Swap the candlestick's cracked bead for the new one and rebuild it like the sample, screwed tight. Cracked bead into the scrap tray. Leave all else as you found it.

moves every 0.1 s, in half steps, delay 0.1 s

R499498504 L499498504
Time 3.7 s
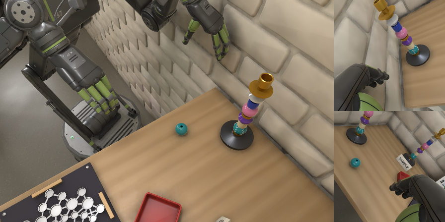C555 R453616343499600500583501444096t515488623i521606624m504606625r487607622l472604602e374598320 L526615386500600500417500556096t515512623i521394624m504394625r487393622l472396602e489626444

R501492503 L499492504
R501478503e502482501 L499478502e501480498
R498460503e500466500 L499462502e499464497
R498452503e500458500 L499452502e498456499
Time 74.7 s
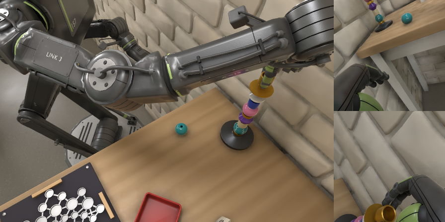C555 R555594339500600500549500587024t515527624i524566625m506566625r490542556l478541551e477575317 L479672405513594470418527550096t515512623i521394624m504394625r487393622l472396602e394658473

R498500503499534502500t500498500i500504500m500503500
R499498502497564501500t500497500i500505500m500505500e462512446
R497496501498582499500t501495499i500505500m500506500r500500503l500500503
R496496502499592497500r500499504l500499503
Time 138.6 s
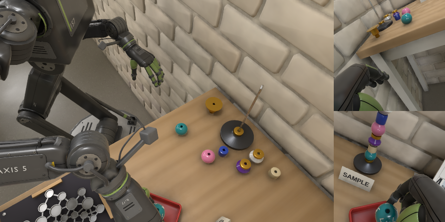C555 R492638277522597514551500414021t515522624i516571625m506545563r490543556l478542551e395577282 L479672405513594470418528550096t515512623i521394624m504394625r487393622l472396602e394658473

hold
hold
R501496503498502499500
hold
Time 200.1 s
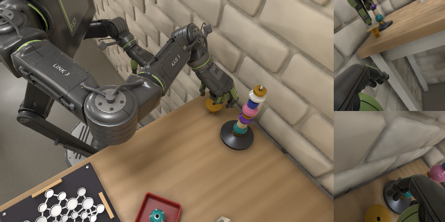C555 R537644362503600499588497452070t515504624i524589625m506590625r490540566l479539559e473590310 L479672405513594470418527550096t515512623i521394624m504394625r487393622l472396602e394658472

R497528501t500504500i500497500e501510503
R499526502t500501500i500499500e502504504
R499514502t500499500e502504504
Rt500499500
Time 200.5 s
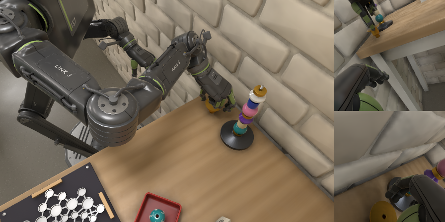C555 R538650362503600499588497452062t515509624i524585625m506586625r490540566l479539559e473592311 L479672405513594470418527550096t515512623i521394624m504394625r487393622l472396602e394658473

hold
Rt500505500i500494500m500494500
Rm500490500
Rt500505500i500494500m500495500
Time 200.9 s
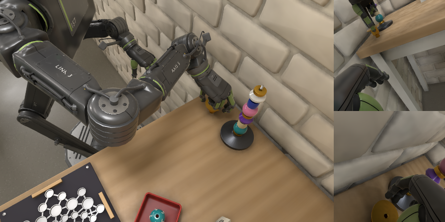C555 R538651362503600499588497452057t515510624i524582625m506582625r490540566l479539559e473593311 L479672405513594470418527550096t515512623i521394624m504394625r487393622l472396602e394658473

Rt500505500i500495500m500495500
Rt500503500i500499500m500499499
Rt500507500i499498500m500497499r500500498l500501498
Rr500500497l501500497
Rt501508499i500497500m500496499r500500497l501500497
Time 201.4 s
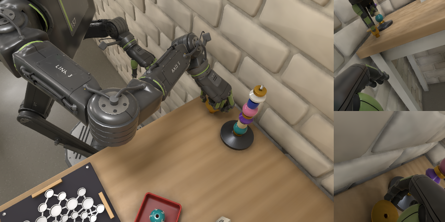C555 R538651362503600499588497452052t515512624i524578625m506579625r490540565l479539559e473593311 L479672405513594470418527550096t515512623i521394624m504394625r487393622l472396602e394658473

Ri500496500r500500497l500500498
Rr500500497l500500498
Rt500507500r500500497l500500498
R499494502
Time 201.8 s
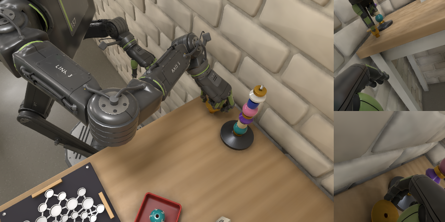C555 R538651362503600499588497452051t515513624i524578625m506579625r490540562l479539556e473593311 L479672405513594470418527550096t515512623i521394624m504394625r487393622l472396602e394658473

R499480502m500496500r500501498l500501498
R497458501
R497428498498498499500
R498404492499496502500r500501499l500501499
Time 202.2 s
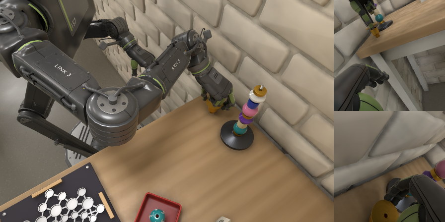C555 R538647362503600499588497453051t515513625i524578625m506579625r490540559l479540553e473591310 L479672405513594470418527550096t515512623i521394624m504394625r487393622l472396602e394658473

R498396477499492502500e481448478
R495398461500488500500e467450463
R494402448500484500500r499501499e457460457
R496404442500482500500e455460460
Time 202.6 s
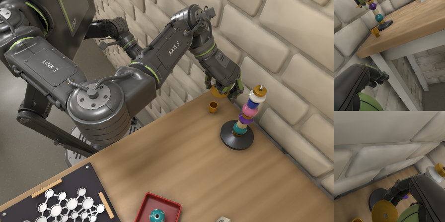C555 R537626357503600498591497458051t515513625i524578625m506578625r490541558l478541552e469581305 L479672405513594470418527550096t515512623i521394624m504394625r487393622l472396602e394659472

R495408439499480502500
R494406441499480502500
R493406442502482501500
R499408444502482501500
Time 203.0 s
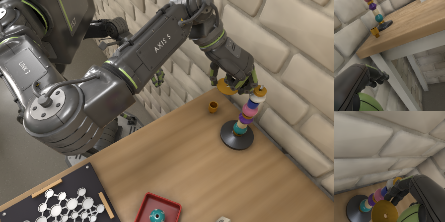C555 R537608345503600498595497470051t515513625i524578625m506578625r490542557l478541552e459573297 L479672405513594470418527550096t515512623i521394624m504394625r487393622l472396602e394658473

R521430461500474500500
R548460482500470500500
R569498491500472500500
R575526492498480499500
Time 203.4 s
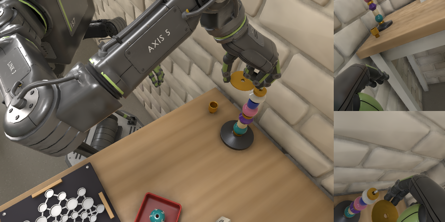C555 R541591334503600500599497489051t515513625i524578625m506578625r490542557l478541552e457570297 L479672405513594470418527550096t515512623i521394624m504394625r487393622l472396602e394658473

R556526482498488499500e520506516
R531512472e512502508
R509502480e500500500
R501500496e498502499
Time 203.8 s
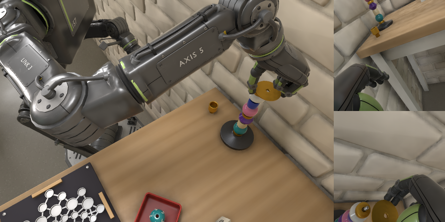C555 R554595330502600500600498500051t515513625i524578625m506578625r490542557l478541552e463572300 L479672405513594470418527550096t515512623i521394624m504394625r487393622l472396602e394658473

hold
hold
hold
hold
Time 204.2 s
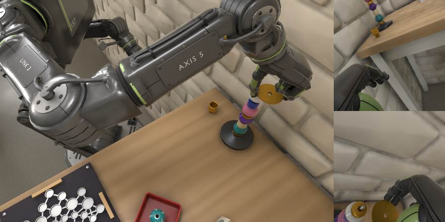C555 R554595329503600500600497500051t515513625i524578625m506578625r490542557l478541552e463572300 L479672405513594470418527550096t515512623i521394624m504394625r487393622l472396602e394658473

R497496522t499508499i500497500
R498496542
R500498550
R500504543
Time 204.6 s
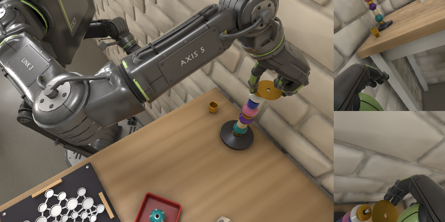C555 R555595333503600500600497500050t514513624i524578626m506579626r490542557l478541552e464572302 L479672405513594470418527551096t515512623i521394624m504394625r487393622l472396602e394658473

R498506525
R497508508
R497508501
R497508501
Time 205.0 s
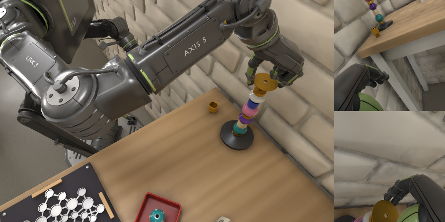C555 R555597339503600500600497500050t514513624i524578626m506579626r490542557l478541552e466572303 L479672405513594470418527550096t515512623i521394624m504394625r487393622l472396602e394658473

R498506503
R498508503
R498512503
R499512502t501507499
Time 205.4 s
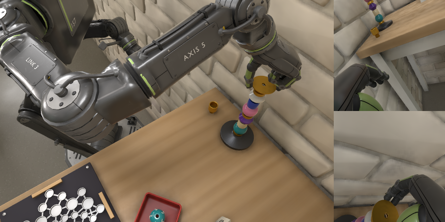C555 R555600339503600500600497500050t514513624i524578626m506579626r490542557l478541552e465573303 L479672405513594470418527550096t515512623i521394624m504394625r487393622l472396602e394658473

R499510502
R498508503t501505500i499498500m500497500
R498506503t500502500i500499500m500499500
Rt499499500i500501500m500501500
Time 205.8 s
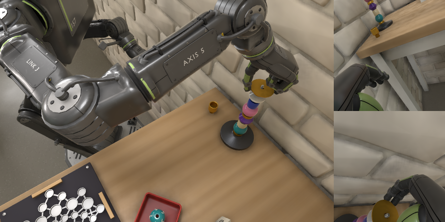C555 R555602339503600500600497500051t515513624i524578626m506579626r490542557l478541552e465575302 L479672405513594470418527550096t515512623i521394624m504394625r487393622l472396602e394658473

Rt499497500i500503500m500503500
Rt500495500i500505500m500505500
Rt500493500i500508500m500508500r500499504l500500502
Rt501496500l500500503
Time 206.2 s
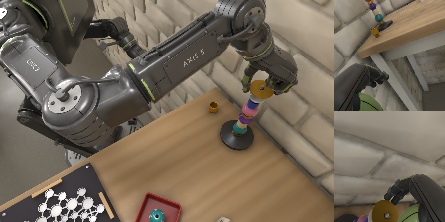C555 R555603339503600500600497500057t514510624i524581626m506582626r490542557l478541552e465575302 L479672405513594470418527550096t515512623i521394624m504394625r487393622l472396602e394658473

Rm500503499l500499504
R498494503t501506500i500493499m500495499r500499506l501498506
R493478510500504500500i500490500m500490500
R486464524500510500500t500506500i500495500m500495500
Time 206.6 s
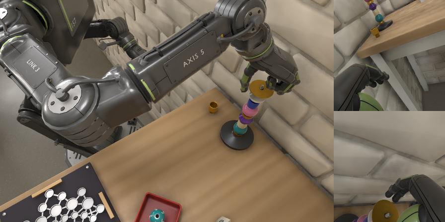C555 R555603339503600500600497500064t515507624i524585625m506586625r490541563l478540557e465575302 L479672405513594470418527550096t515512623i521394624m504394625r487393622l472396602e394658473

R468468558500526500500t500505500i500497500m500495500
R450490585499540502500t500504500e518468527
R444522587499544502500t500501500m500499500e521484526
R445552571501540503500t500505500i499496500m500498500r500500499l500500499e522506522
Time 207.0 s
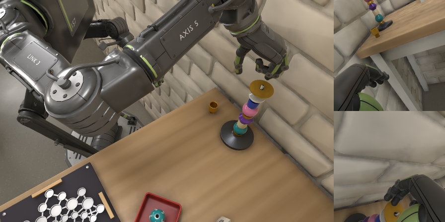C555 R548598350502600500598498482049t515514624i524578625m506578625r490540566l479539560e467570305 L479672405513594470418527551096t515512623i521394624m504394625r487393622l472396602e394658473

R455582542501528503500t500499500i499500500m501500500r501500500l501500500e515526510
R464604517499516502500t500504500i500498500m500497500r500500499l500500499e503540495
R469612503500512500500t499500500i500501500m500501500r500500501l500500501e498548489
R472610503502510501500t500501500m500501500
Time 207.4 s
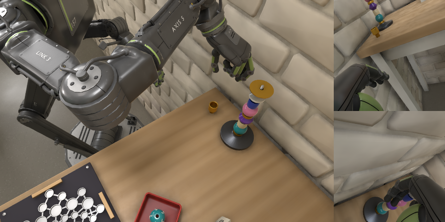C555 R539615360501600499592499461046t515516624i523576625m506577625r490540566l479539559e470575308 L479672405513594470418527550096t515512623i521394624m504394625r487393622l472396602e394658473

R479606505502510501500t500499500m500501500
R491600511500508500500
R509572516500504500500l500500499
R520542516
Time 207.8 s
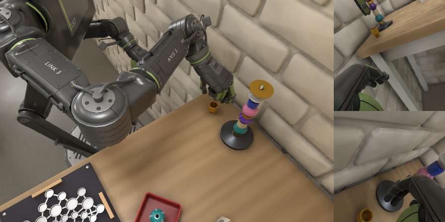C555 R535639360500600500589500454046t515516624i523577625m506578625r490540567l478539560e471586307 L479672405513594470418527550096t515512623i521394624m504394625r487393622l472396602e394658473

R515516510
R502504504
hold
hold
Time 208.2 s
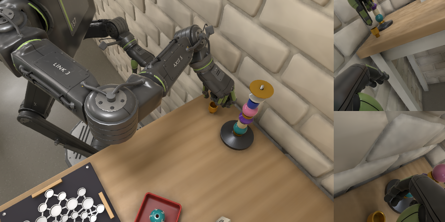C555 R538645362500600500588500453046t515516624i523577625m506577625r490540567l478539559e473589310 L479672405513594470418527550096t515512623i521394624m504394625r487393622l472396602e394658473

hold
hold
hold
R500496500e502490501
Re502490501
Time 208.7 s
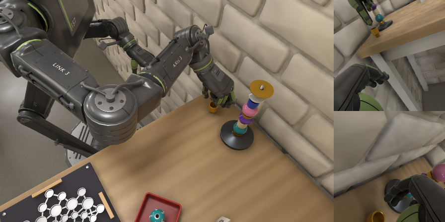C555 R538645362500600500588500453046t515516624i523577625m506577625r490540567l478539559e473589310 L479672405513594470418527550096t515512623i521394624m504394625r487393622l472396602e394658473

hold
R498498503
hold
R499510502
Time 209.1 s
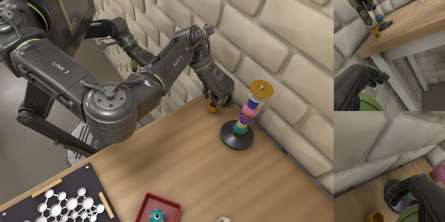C555 R538645362500600500588500453046t515516624i523577625m506577625r490540567l478539559e473588310 L479672405513594470418527550096t515512623i521394624m504394625r487393622l472396602e394658472

R497530501t500501500i500499500m500499500
R497544501t500503500r500500499
R497544501498502499500t501507499i500497499m500497499r500500498l501500499
R497530501t500511500i500489500m500489500r500500499l501500500
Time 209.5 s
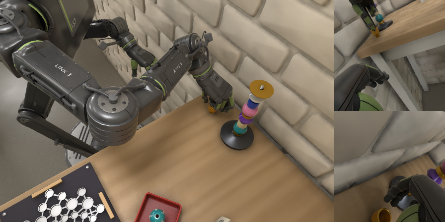C555 R538651362500600500588500453045t515517624i523576625m506577625r490540566l478539559e473591311 L479672405513594470418527550096t515512623i521394624m504394625r487393622l472396602e394658472

R498512503500500500500t500511500i500489500m500489500
Rt500509500i500490500m500489500r500500501l500500501
Rt500502500i500500499m500500499r500501500
R497496501t501506498i500499499m500499499r500501498l500500498
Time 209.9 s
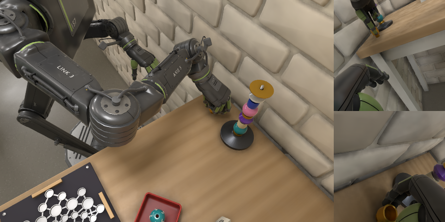C555 R538655362500600500588500453025t515527625i524566625m506566625r490540566l479539559e473594311 L479672405513594470418527550096t515512623i521394624m504394625r487393622l472396602e394658472

Rt501510497i499498499m500498498r500500497
R499486502i499496499r500500497l501500497
R499466502t500509498i499494499m500495499r500500497l501501497
R498438499500498500500r500500497
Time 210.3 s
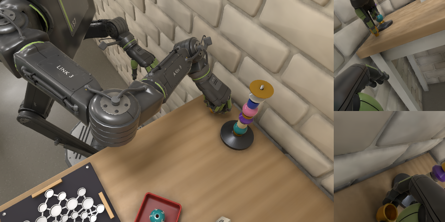C555 R538653362500600500588500453024t516529624i523568625m506567625r490540563l479539557e473593311 L479672405513594470418527550096t515512623i521394624m504394625r487393622l472396602e394658472

R497410498500496500500r500500497l500500498e493452486
R497398486500484500500r500500497l500500498e482446473
R495396472499466502500e463452458
R493402459499454502500r500501497l500501498e450458449
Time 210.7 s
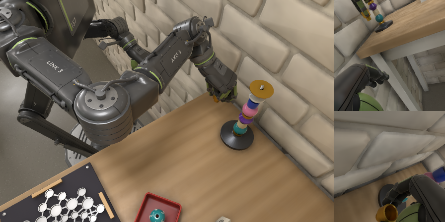C555 R537635360500600500592500461023t515528624i523567625m506567625r490540559l479540554e471585308 L479672405513594470418527550096t515512623i521394624m504394625r487393622l472396602e394658473

R492408454502448501500e444466450
R494408455502446501500e445472456
R494410455500446500500r499501499l500501499e451478465
R493410457500446500500e458482472
